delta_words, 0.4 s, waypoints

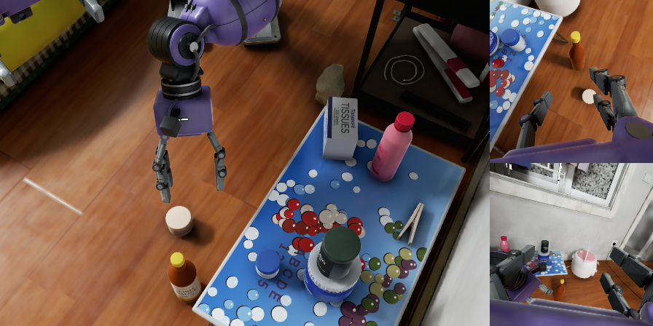R -251 465 462, 64 11 -76, -76 -1 -65, 128. L -99 767 420, 5 85 -52, -100 1 -8, 80. Camera 964, -1 86 51, 100 1 0

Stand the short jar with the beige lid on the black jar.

R right 0 L left 41 down 104 away 20 cw 13
